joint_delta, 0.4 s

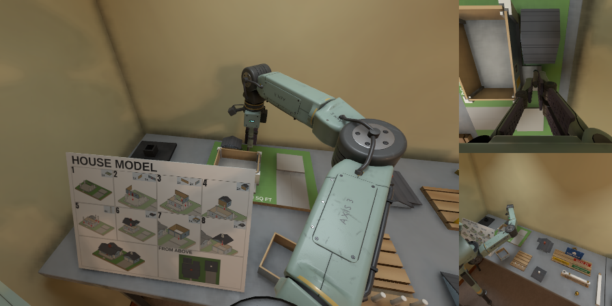R joints 17 104 -93 75 -76 90 -48, 797 211 847, 0 0 -100, 97 25 0, 8. Torso joints 581. Base. Camera 232 35 1318, 67 31 -67, 42 -91 0

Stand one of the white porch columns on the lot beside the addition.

R500491493504493490502492 B500500500
